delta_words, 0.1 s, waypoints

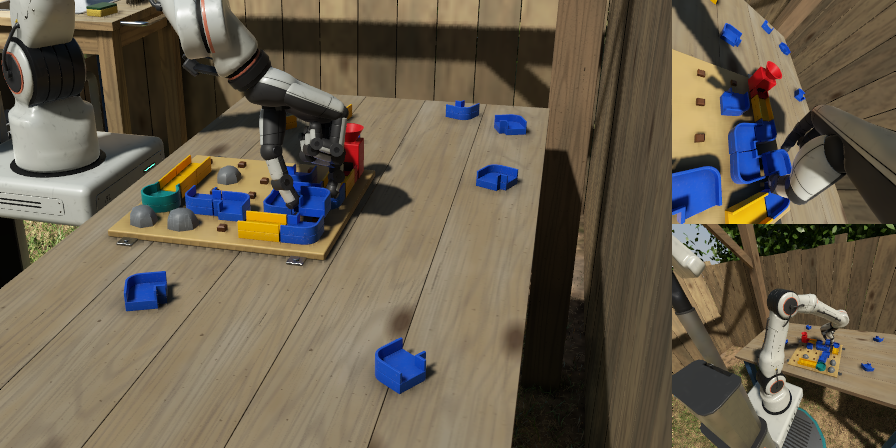R -39 482 1174, 13 97 -21, 85 0 52, 28, tips 21 33 176, 21 101 178, 9 64 89, -14 61 79, -31 59 72. Base. Camera 545, 0 42 91, 100 1 0

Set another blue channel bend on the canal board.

R left 1 down 21 near 1 tipaway 0 close 15t501511498i501489498m500500500r499500500l501500500 B500501500
